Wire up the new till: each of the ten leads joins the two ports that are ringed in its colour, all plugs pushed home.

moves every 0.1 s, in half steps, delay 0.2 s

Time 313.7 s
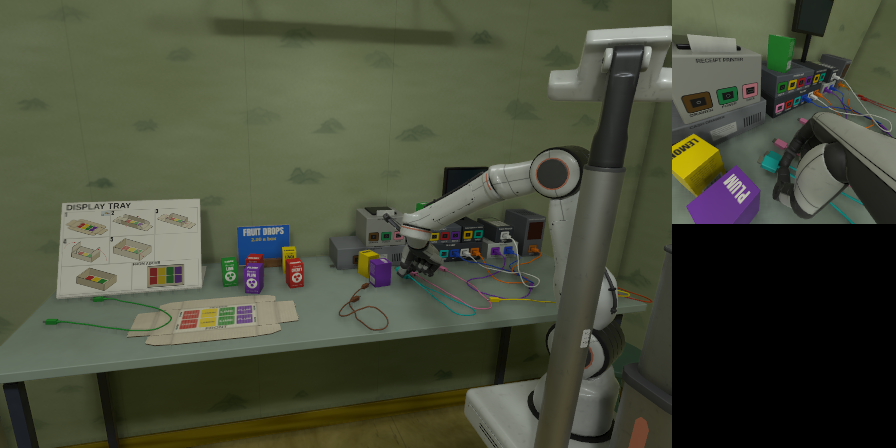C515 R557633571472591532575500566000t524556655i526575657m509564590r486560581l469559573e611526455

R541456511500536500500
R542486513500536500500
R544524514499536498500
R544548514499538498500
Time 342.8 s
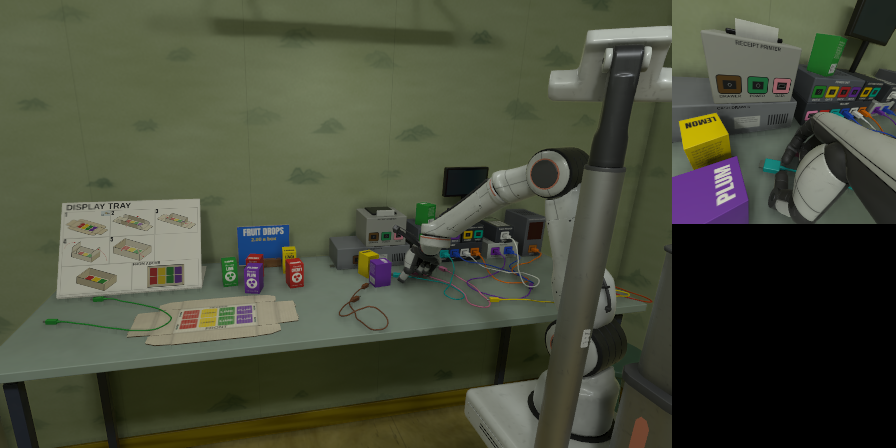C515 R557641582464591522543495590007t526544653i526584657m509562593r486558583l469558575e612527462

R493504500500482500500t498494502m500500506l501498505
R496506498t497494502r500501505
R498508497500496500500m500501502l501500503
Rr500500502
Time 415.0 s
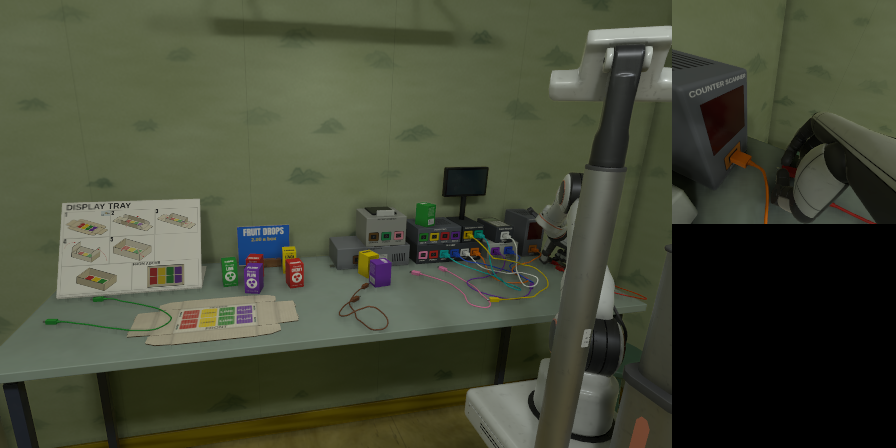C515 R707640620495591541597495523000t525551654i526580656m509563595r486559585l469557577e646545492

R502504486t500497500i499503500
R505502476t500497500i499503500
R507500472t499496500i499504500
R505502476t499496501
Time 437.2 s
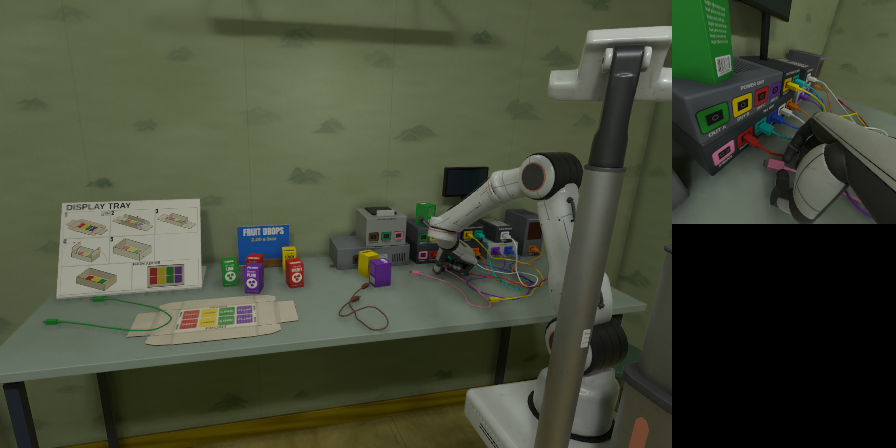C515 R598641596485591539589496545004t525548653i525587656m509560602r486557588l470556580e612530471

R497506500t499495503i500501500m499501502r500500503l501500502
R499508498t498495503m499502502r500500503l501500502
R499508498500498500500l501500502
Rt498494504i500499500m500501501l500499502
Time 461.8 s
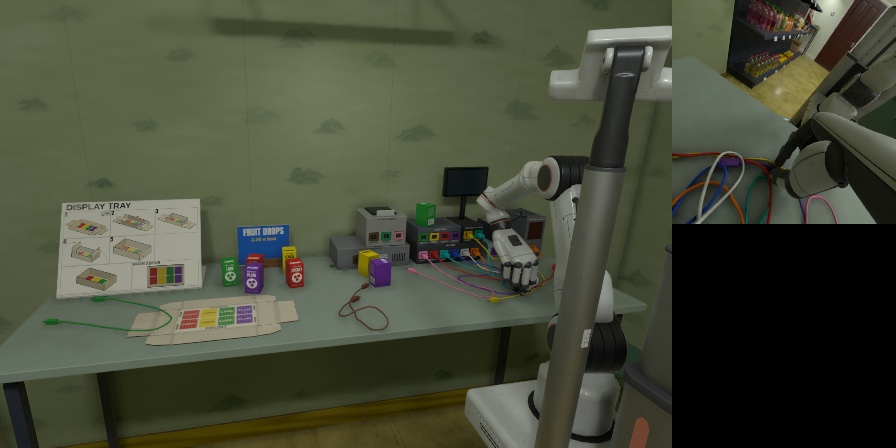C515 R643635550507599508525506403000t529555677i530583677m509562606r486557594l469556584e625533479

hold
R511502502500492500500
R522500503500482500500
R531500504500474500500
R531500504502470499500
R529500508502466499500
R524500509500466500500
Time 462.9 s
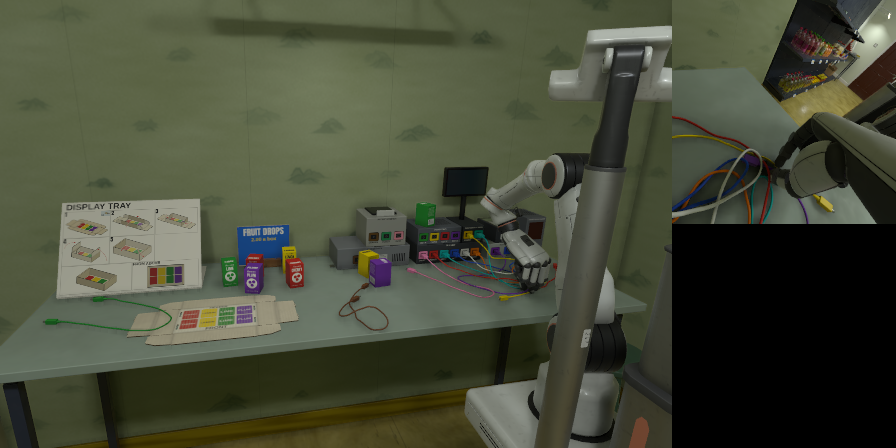C515 R651635553503600509555506417000t529555677i530581677m509562606r486557594l469556584e626531475

Rt500500501
hold
R500500500499500498500
R500500503495496494500t500501500
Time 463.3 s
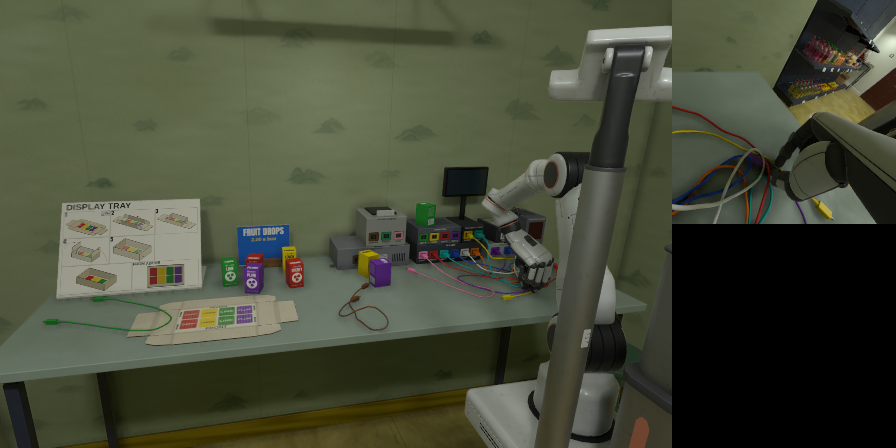C515 R654635554502599510564507424000t529554677i530581677m509562606r486557594l469556584e626530473

R500500507490492490500
R502500506492494493500
R504502505498496497500
R504502502
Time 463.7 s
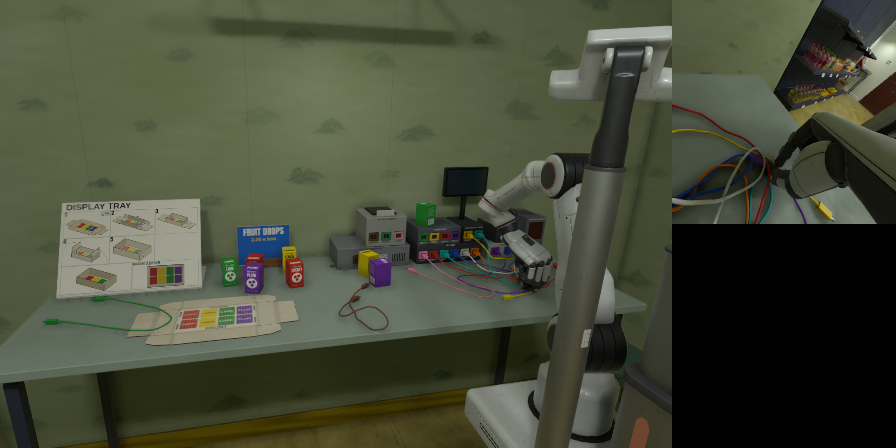C515 R654635555506600507567501426000t529555677i530582677m509562606r486557594l469556584e625531476

hold
hold
Rt500499500
Rt501498500i501493498
Rt500497500
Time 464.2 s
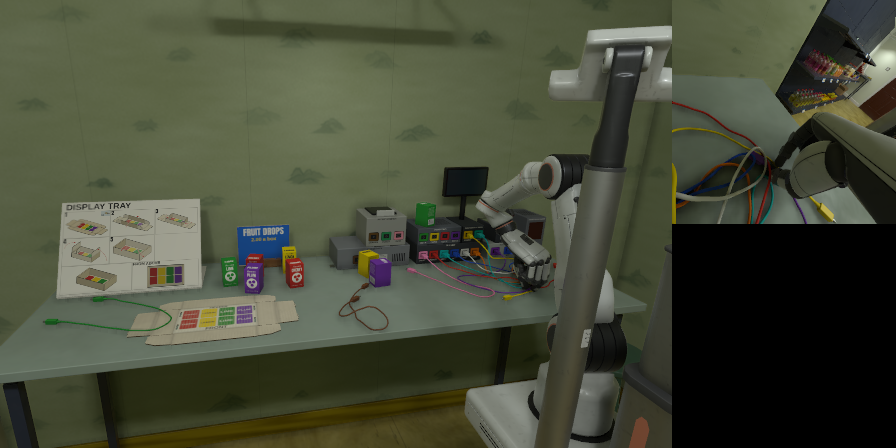C515 R654635555507600506568499427000t528556677i530582677m509562606r486557594l469556584e625532477

Ri500493497
Ri499493497
Rt500499501i499493497
Ri499493497
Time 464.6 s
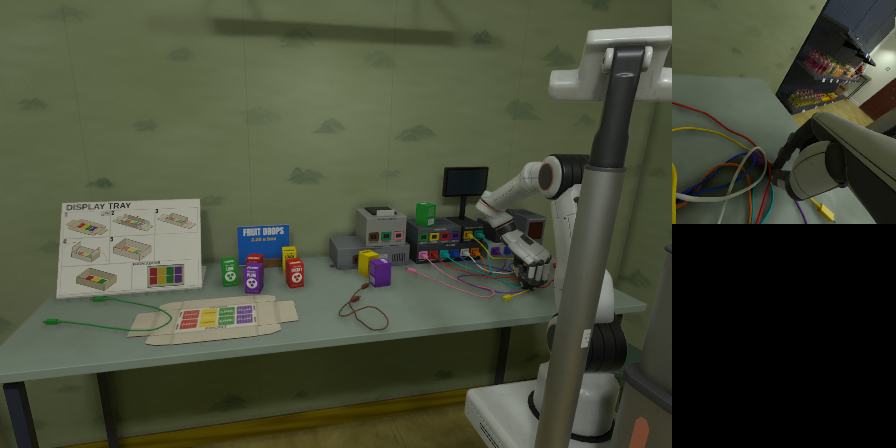C515 R654635555507600506568499427000t527555676i530575674m509562606r486557594l469556584e625532477

Rt501501501i500493497
hold
hold
Ri499493497
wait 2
R498504497t501500499
R492504493498502501500t501498500
R487502490498504501500t500497500
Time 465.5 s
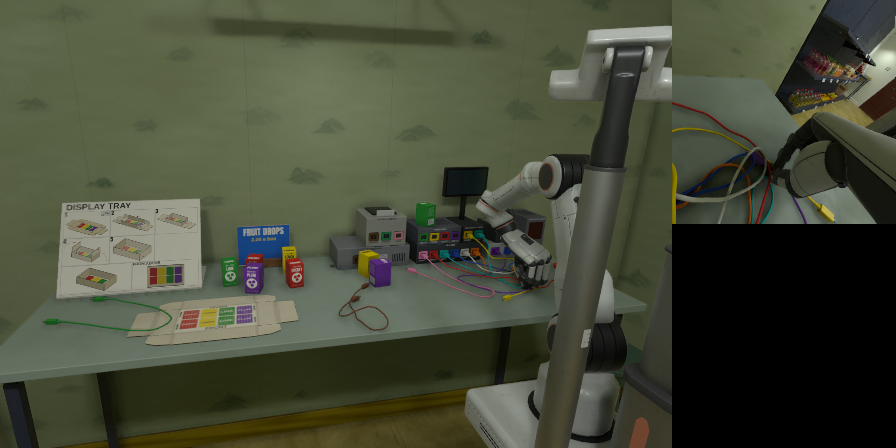C515 R654635555507600506568499427000t527555677i530572674m509562606r486557594l469556584e625532477

R485502487498506501500t501498500
R485502487500506500500t501500500i499493497
R489502488500504500500t501504500
R492502493t502507499i499494497
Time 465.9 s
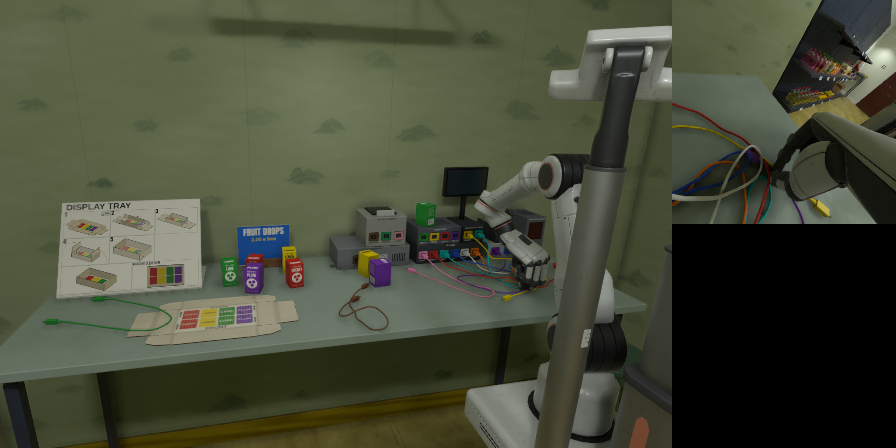C515 R652635554507600505566499425000t528552677i530570673m509562606r486557594l469556584e625532476

R496502495498502501500t502508499
Rt502510498
Rt502511497
Rt502509497
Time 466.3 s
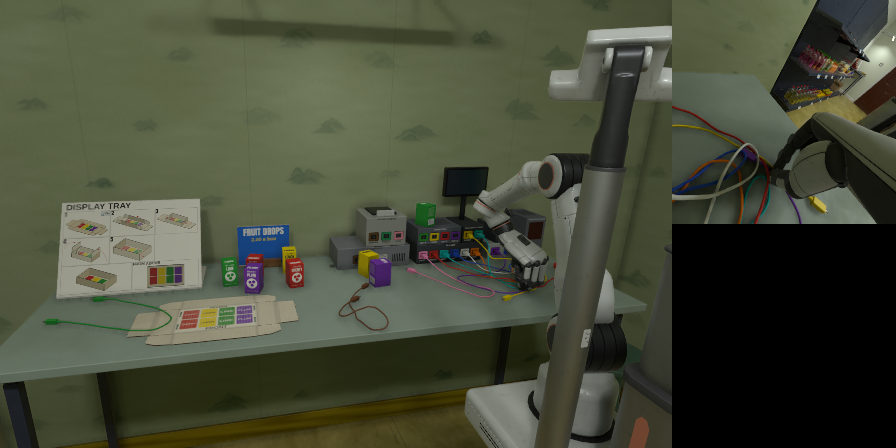C515 R651634553507600505565499424000t529553678i530569673m509562606r486557594l469556584e624531476

R498502497t499491499i498514502
R487498492500504500500t496479493i492535490
R475496487500510497500t494480485i494530484
R472496489504518492500t495485479i496517484
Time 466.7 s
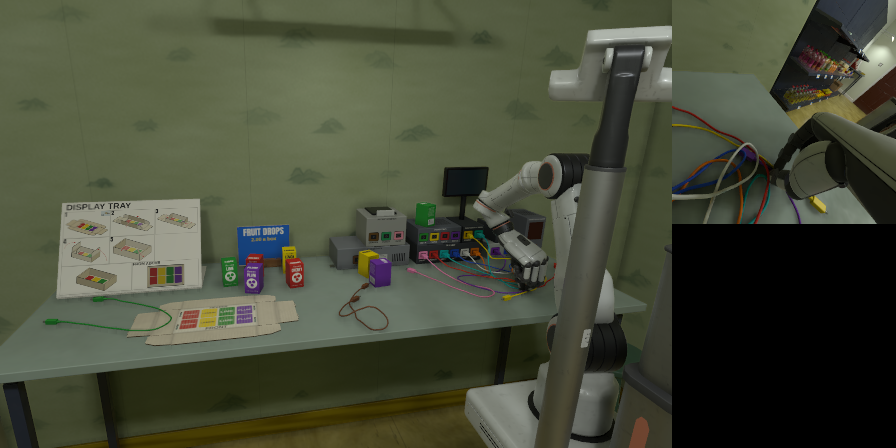C515 R650635552507600505565499424000t530554677i529572673m509562606r486557594l469556584e624531476

R477502493506528491500i500497492
R478506494506532491500t499498491i501490498
R478506494506532491500t500506498i501488500
R478506494504532489500t500512499i501490500
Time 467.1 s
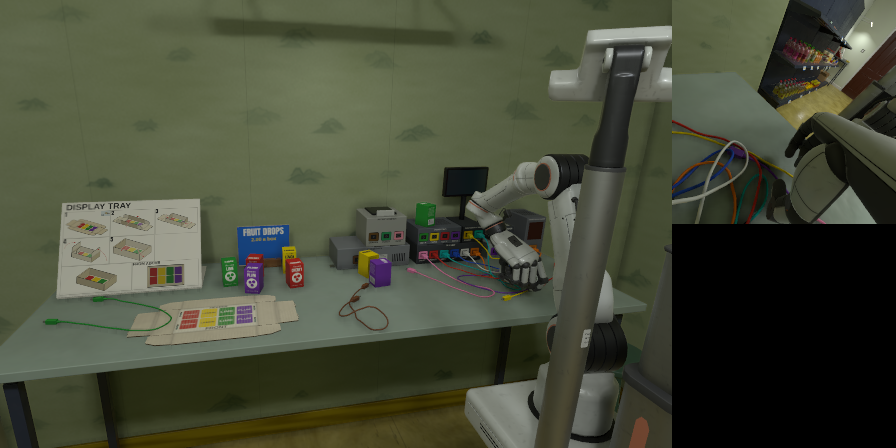C515 R645635550513599506551499414025t524533656i524597656m509562606r486557594l469556584e623532477

R481508495506530488500t501513500i501495500
R488520497508520484500i500497500
R497530500508506481500t500497499i500497499m500500499r500500499
R514524505507492482500t501503496i502488495m500500496r500500496l501500497
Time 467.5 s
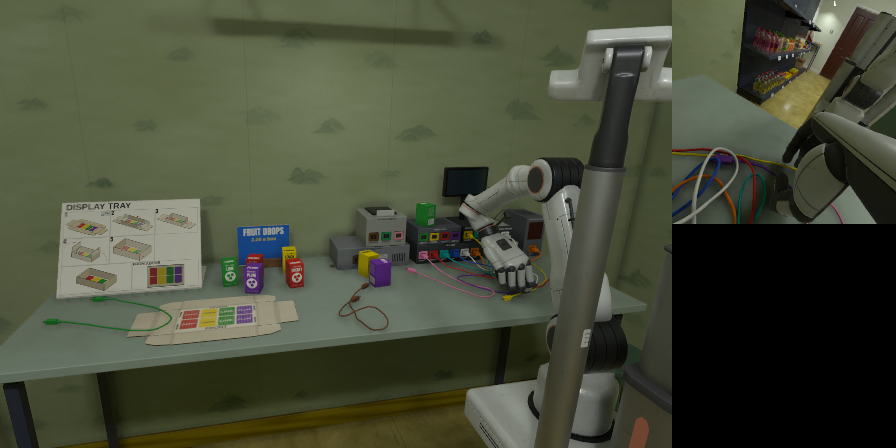C515 R641636549523597506532498405009t524544655i525587657m509562605r486557594l469556584e621534481

R529510508505480486500t500499500i500499500m499500500r499500500l501500500
R537500512506474491500t500502500i500500501r500500501
R537500512504474492500t500501502i499507503m500500503
R537500512502474493500i499506503r500500501
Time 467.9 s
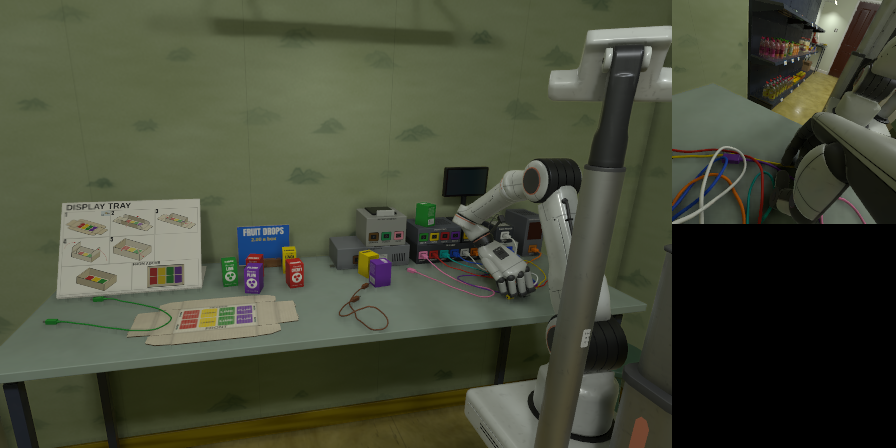C515 R645641551535593513538499407003t525547653i526580654m509561604r486557592l470556583e619535482

R537500515502472496500t500502501
R536500518502470499500i499505503
R536502521502472499500
R532502519502480499500i499504503
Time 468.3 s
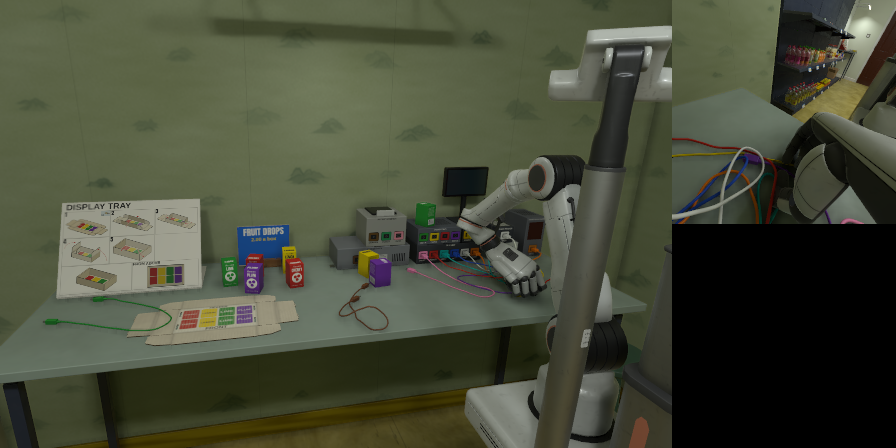C515 R653640555535591522556499417003t525548654i526584655m509561606r486557594l470556584e620533478

R528502517500486500500
R517502509500492500500
Ri499503503
hold
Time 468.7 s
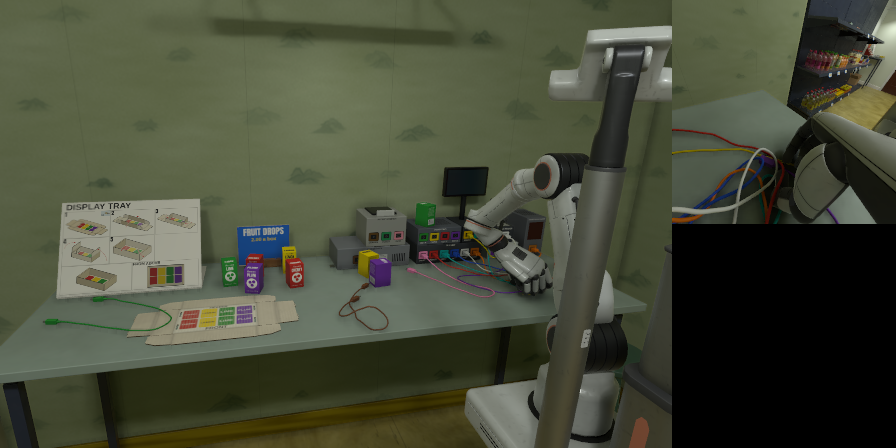C515 R658640559531591527567499426004t525548655i525585656m509561606r486557594l470556584e621531475

R502504499
hold
R503504500t500503500i500498501
R508506504497504500500t500505500i501495500
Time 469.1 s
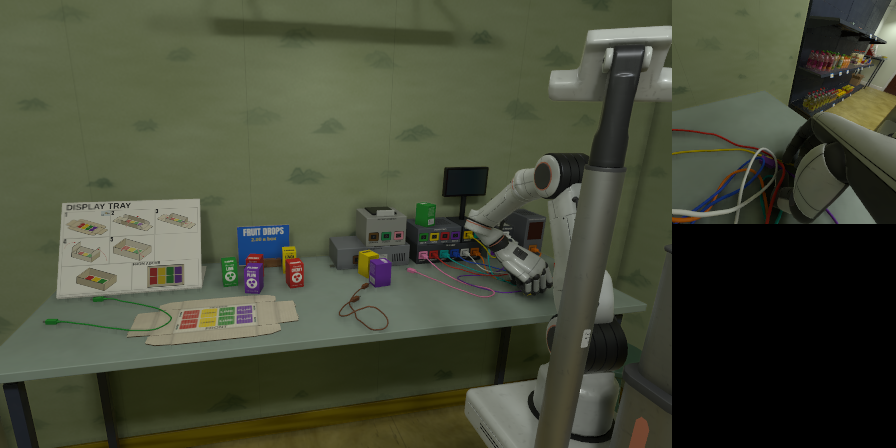C515 R658640560532591527567499426004t525548655i525586657m509561606r486557594l470556584e622531475

R512506509495506496500
R509506508t500504500i500495500
R505506504499502498500t500503500i500496500
R503504500i500496501
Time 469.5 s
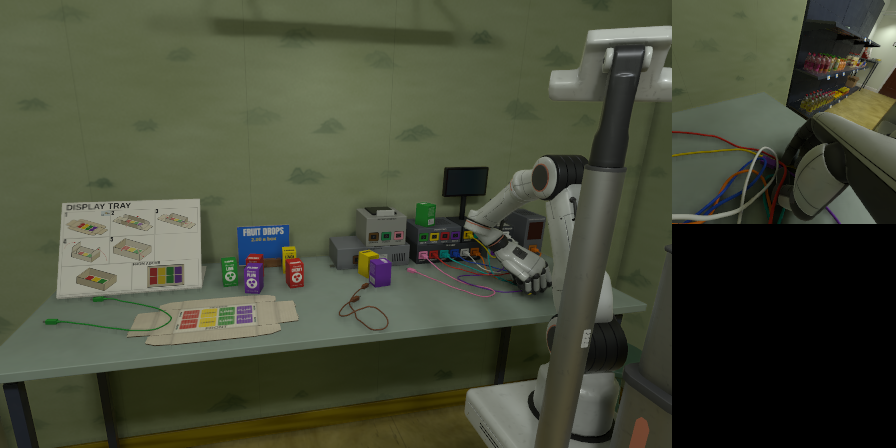C515 R660640561534591525565496424000t524553654i526581656m509561606r486557594l470556584e622532478

Rt500503500i500496500
Rt500504500i500501500
hold
Rt500501499i500498500
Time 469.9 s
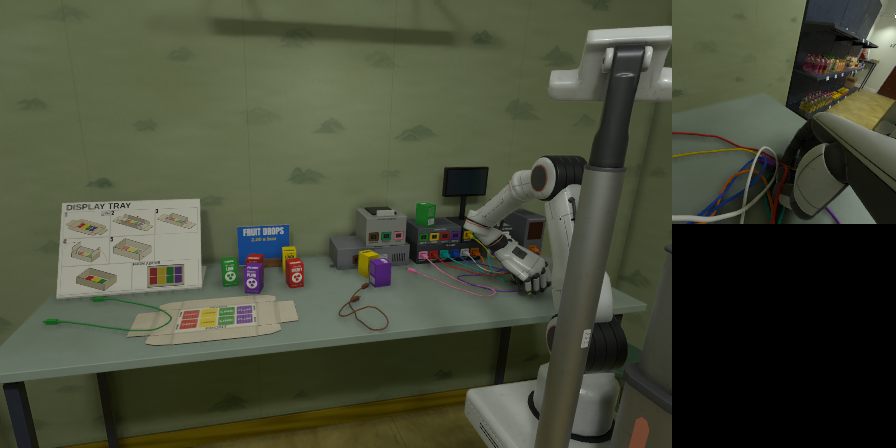C515 R660640561534591524565496424000t524555655i526578656m509561605r486557594l470556584e622533479

Rt501504497i501494498m500500497r500500497l500500498
Rt501507496i502490496m500499495r500500496l500500496
Rt501509496i502491496r500500496l501500496
Rm500500495r500500496l501501496
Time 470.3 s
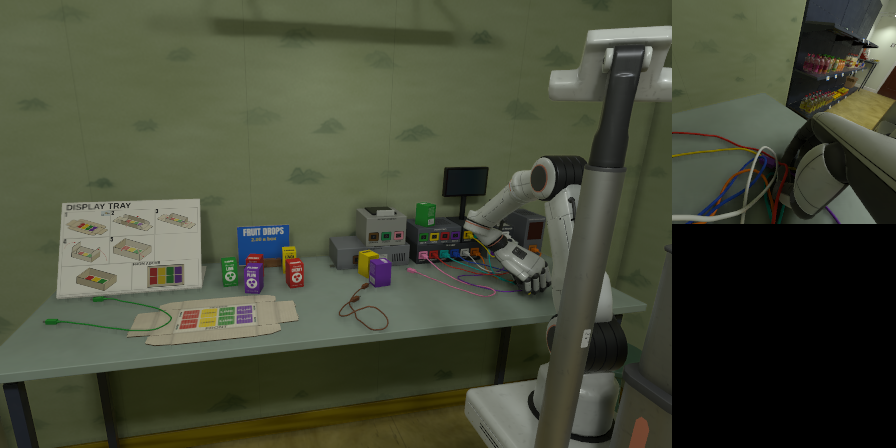C515 R660640561534591524565496424000t525556654i527576655m509561604r486557592l470556583e622533479

Rm500500495r500500496l501501496
Ri501492496r500501496
R499502496m500500496r500501496l500501497
R495500494m500500496r500501496l500501497
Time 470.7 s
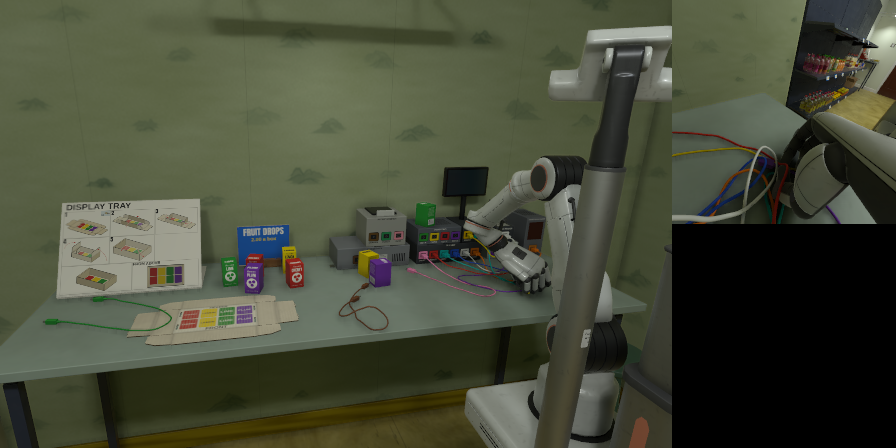C515 R660640561534591524565496424000t525557654i527576655m509561598r486557588l470557579e622533479

R489498488m500500496r500501496l500501497
R484498482m500501496r500501496l500501497
R481498479r499501497
R483496481t501509496i501491496m500502498r499502498l500501498
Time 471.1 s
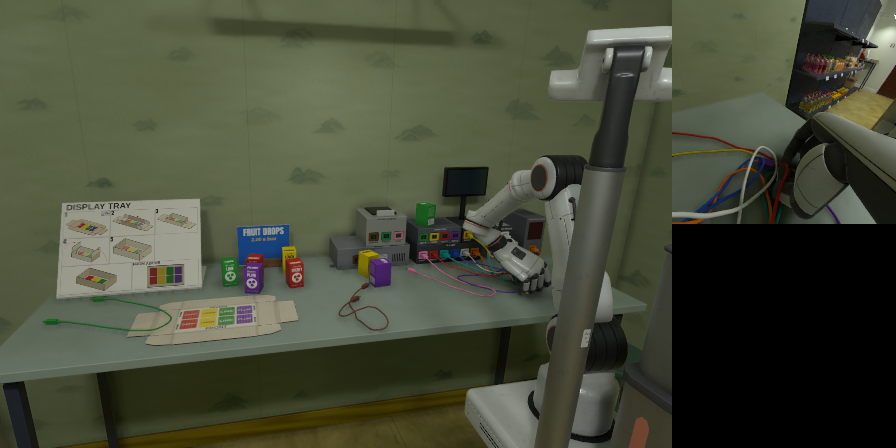C515 R659640560534591524565496424000t525557654i527576656m509561593r486558582l469558574e621533478

R489496488t501507497i501493497m500502498
Rt500504498i500496498r500502499
Rt500505498i501495498r500502499
hold
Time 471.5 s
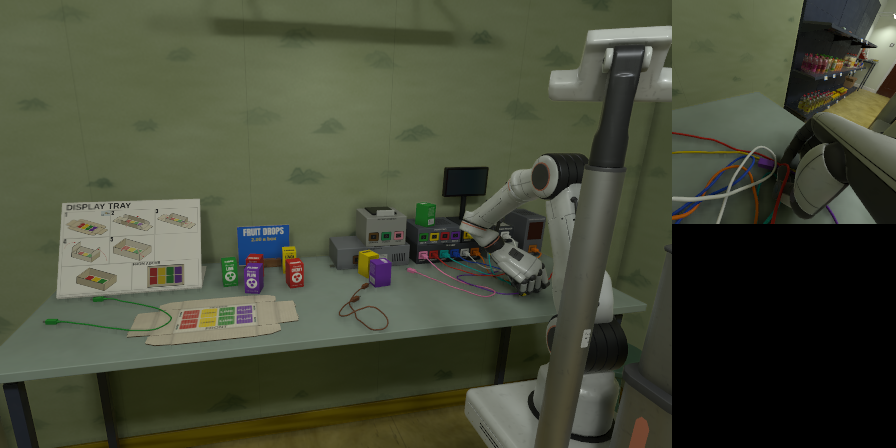C515 R655640557534591524565496424000t525557654i527575656m509564589r486560580l469559572e620531475

R499500496
R488498487501504502500
R475496477502508503500t501506497
R469496469504508502500
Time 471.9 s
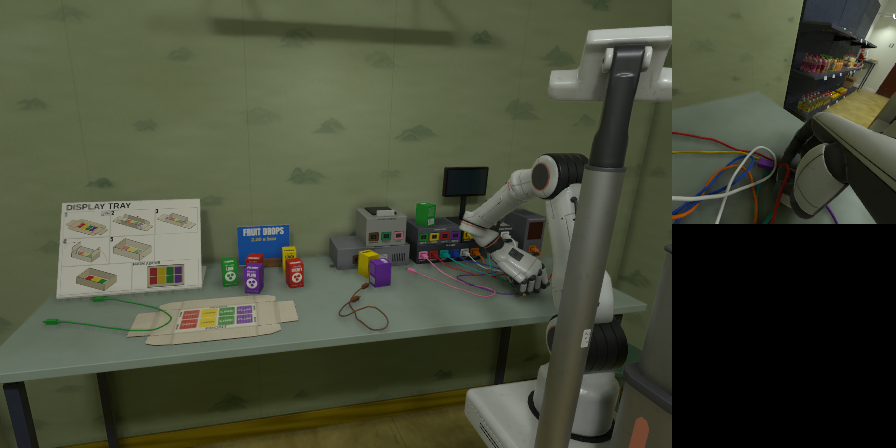C515 R655640556534591524565496424000t525556654i527575656m509564589r486561579l469559572e620531475

R467496467504510502500
R470494467502518503500
R476494468500528503500t500507497i501494497
R483492471498534501500t500505498i501496498m500500501r500500501l501500501
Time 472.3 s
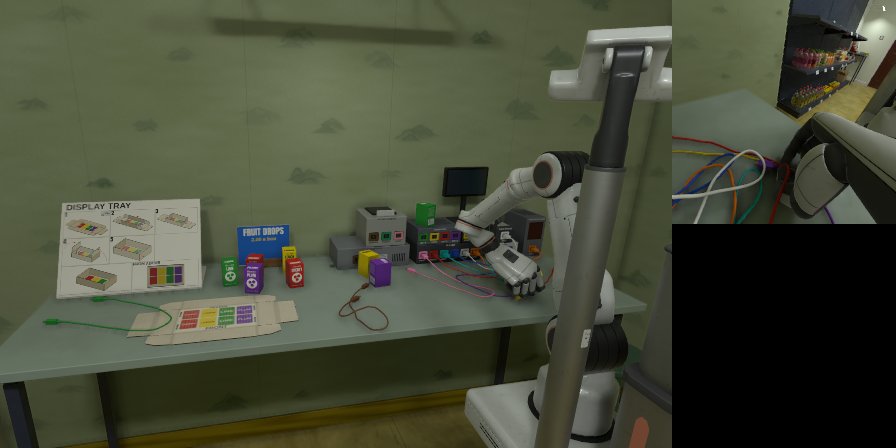C515 R649639551535590525560499420000t525556654i527575656m509564589r486561579l469559572e619530472

R485492471500536500500t500504498i500497498m500499503r500499503l501499503
R491492474500536500500m500499505r500498505l501498504
R493494475498536501500m500499506r500498505l501498504
R499494478498536501500m500499505r500499504l501499504
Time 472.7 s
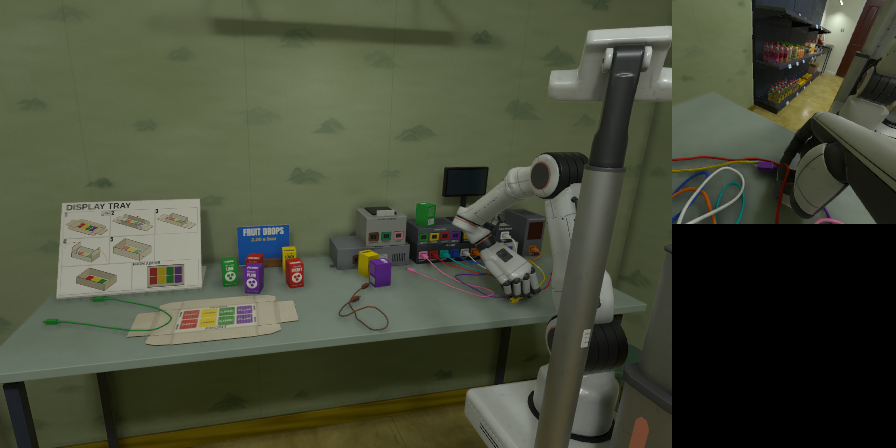C515 R644637543540590515537499407000t525557654i526576656m509563591r486560581l469559574e619530473

R505494481500534500500m500500504
R508494481501536502500
R508496481501536502500r500499501
R508496487501530502500
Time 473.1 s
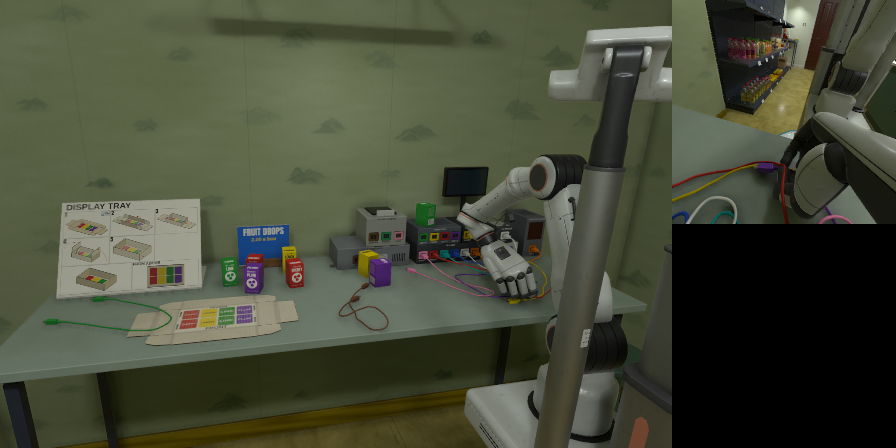C515 R644636538543590504511499401000t524556654i526575656m510562597r486559586l470557578e620532477

R506496488500524500500t501505498i501496498
R504498492500514500500i501495498m499500499r500501499l500500499
Rt501506498m500500498r499501498
Rt501505498l500500498
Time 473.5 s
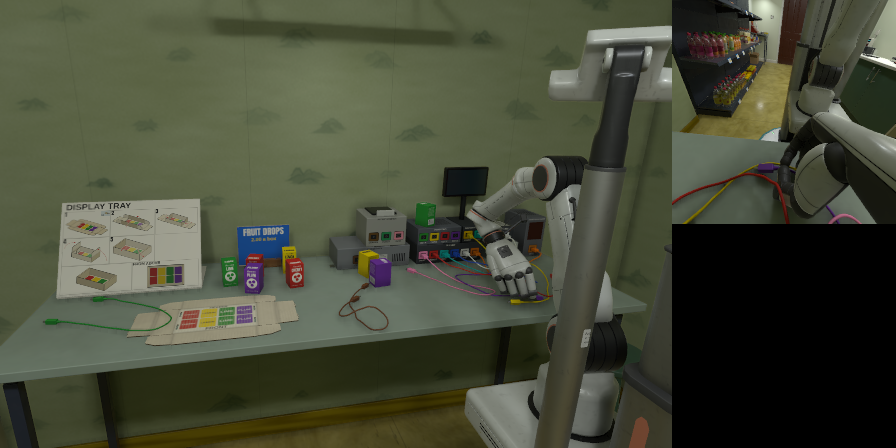C515 R645635535542591496491500400000t524557654i526575656m510562597r486558587l470557578e623533479

Rt500504498i500497498l501500500
Rm500500501r500500501
Rm499500502l501500501
Ri501496498
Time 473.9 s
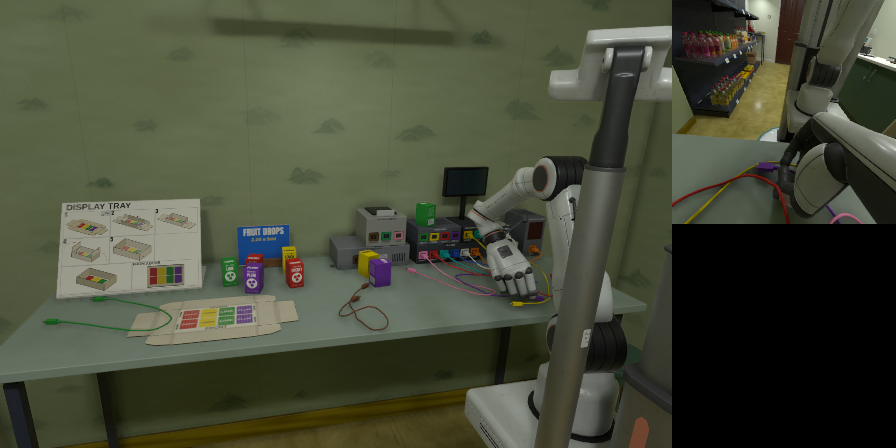C515 R645636535542591495489499401000t524557655i526575656m510562596r486559585l469557577e623533479

Rt501505498i501495498
Rt501505497m500500499r500500499
Rt501506497i501494497m500500498r500500498l500500499
Rt501507497l500500498
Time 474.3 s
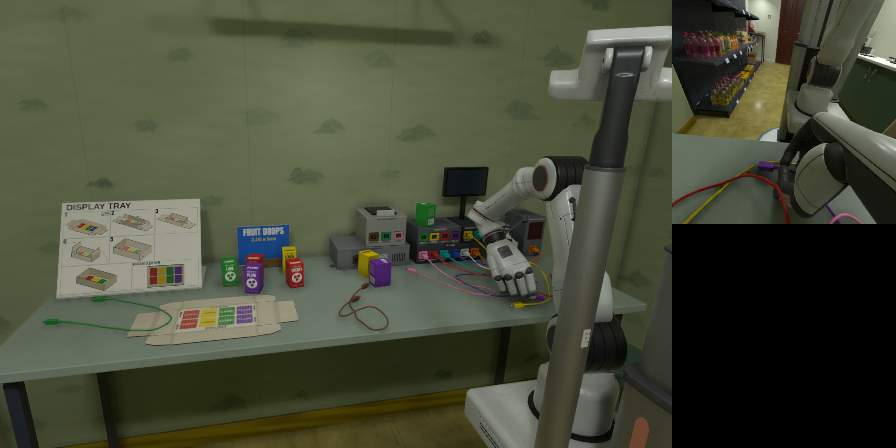C515 R645636535542591495490499401000t524557655i527575656m509562597r486559586l470557578e623533479

R492500499500496500500t501507496i501493496m500500498r500501498
R478502501500488500500t501508496m500501498r500501498l501501498
R468504504500484500500t501506497i501494497m500501498
R465504507500484500500m500500499
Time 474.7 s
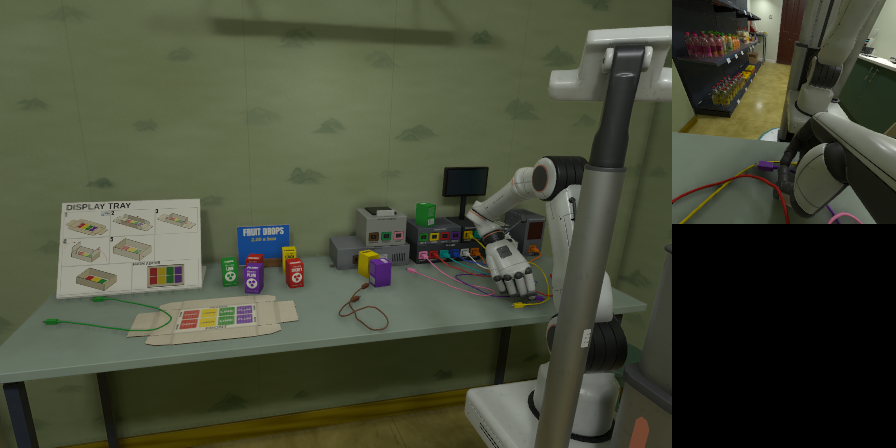C515 R645636535542591495491499400000t524557655i527575656m509562595r486559584l469557576e623533479

R465506507500484500500
R466510508501488502500t501507496
R470512507500492503500t501508496i501493496
R478512507498494501500i501492496m500500499r500500499
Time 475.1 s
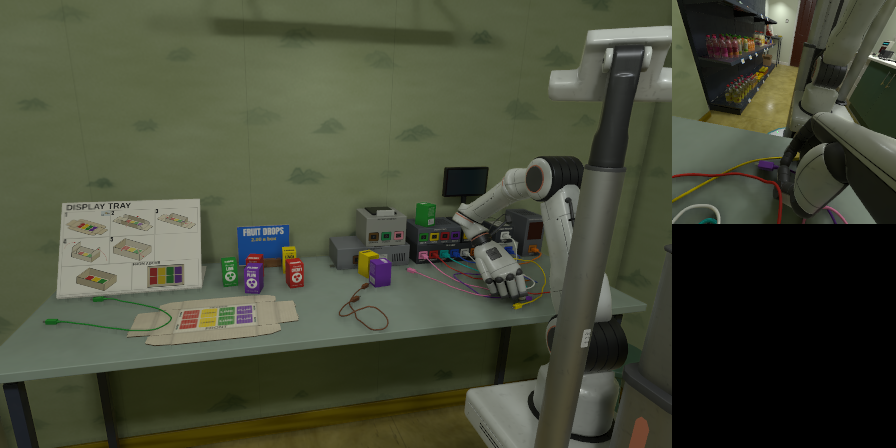C515 R638637537543590500503499400000t524557655i526575656m509563593r486560583l470558575e619533479

R487508502500496500500r500501499l500500499
R496502501t501509496i502492496m500501498r500501498
Rt501510495i502491495
R502498499501500502500m500501498l500501499
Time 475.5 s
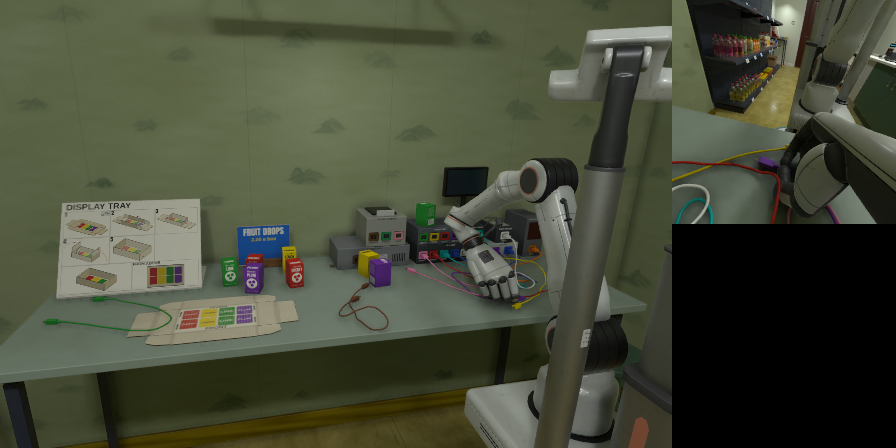C515 R632640538543590502508498400000t524557655i526575657m509563593r486560583l470558575e616535481

Rt501511494i501490494r499501498
Rm500500498l500501499
hold
hold
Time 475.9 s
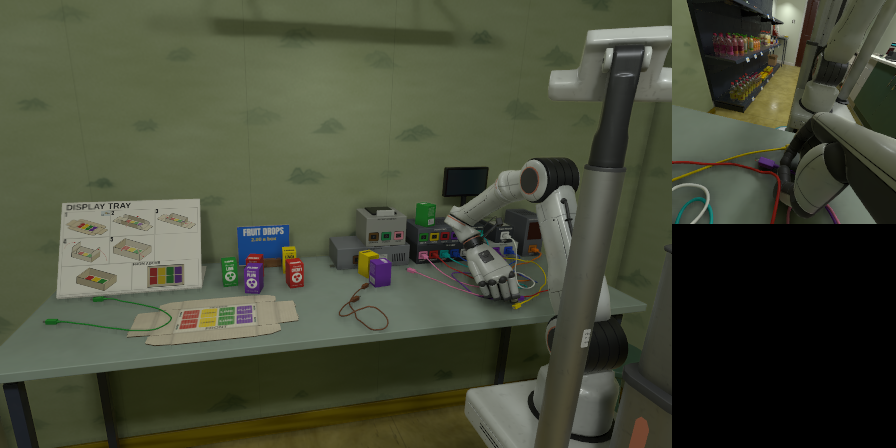C515 R632640538542591502508499400000t524557655i526575657m509564590r486561581l469559573e617534480

Rl501500499
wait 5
R510484507499498508500
R521470517499496518500
R529472521498494527500
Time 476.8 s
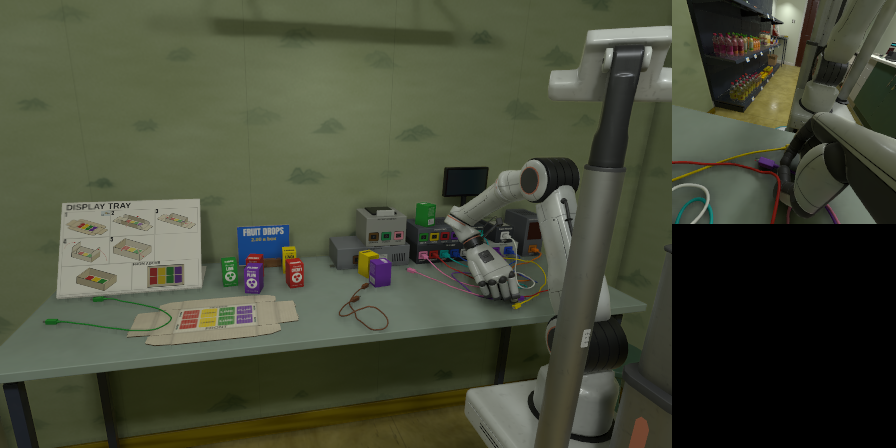C515 R632640538542591502508499400000t524557655i526575657m509564589r485561580l469559572e617534480

R533482520497492530500
R535486519496490531500
R533486520495488529500
R531488514495488526500
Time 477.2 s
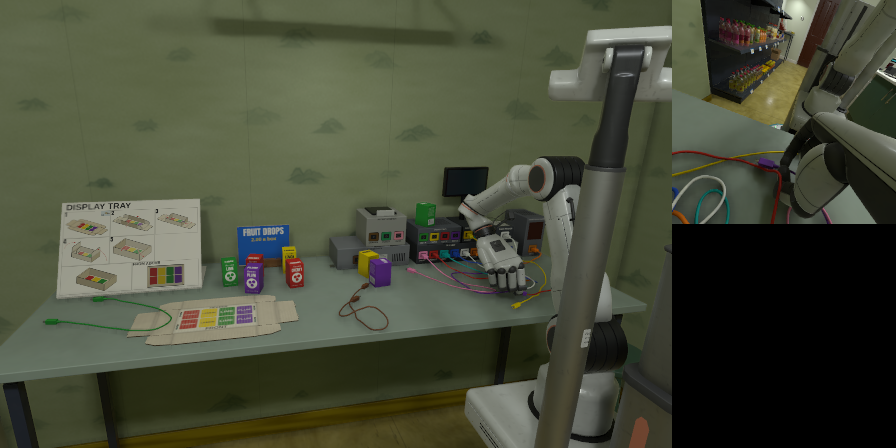C515 R636635543525597502512499401000t524557655i526575657m509564589r485561580l469559572e621533479

R525492503499492521500
R510496480500498507500
R495502461502502493500
R489504458503502488500
